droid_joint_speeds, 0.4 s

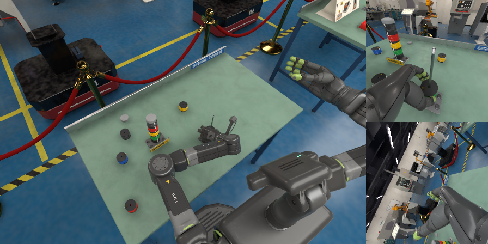R joints 49 115 27 133 -84 66 -20, 292 -268 563, 80 59 7, 59 -76 -27, 96, tips 15 -12 123, 21 106 124, 4 106 125, -13 107 122, -28 104 102. L joints 85 -3 -92 101 31 -102 152, 457 -149 84, 39 -47 -79, -77 -64 0, 42, tips 16 -18 124, 24 -75 125, 6 -75 125, -10 -43 56, -22 -42 51. Torso joints 259. Base. Camera 78 272 970, 47 -31 -83, -54 -84 1

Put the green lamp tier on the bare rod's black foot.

[0.00, 0.00, 0.00, 0.00, 0.00, 0.00, 0.00, 0.00, 0.000, 0.000, 0.000, 0.000, 0.000, 0.000, 0.000, 0.000, 0.000, 0.000, 0.000, 0.000, 0.000, 0.000, 0.000, 0.00, 0.00, 0.00, 0.00, 0.00, 0.00, 0.00, 0.52, 0.000, 0.053, 0.010, -0.001, -0.030, 0.002, 0.000, -0.030, 0.005, 0.000, 0.000, 0.000, 0.000, 0.000, 0.000, 0.000, 0.000, 0.000, 0.000]
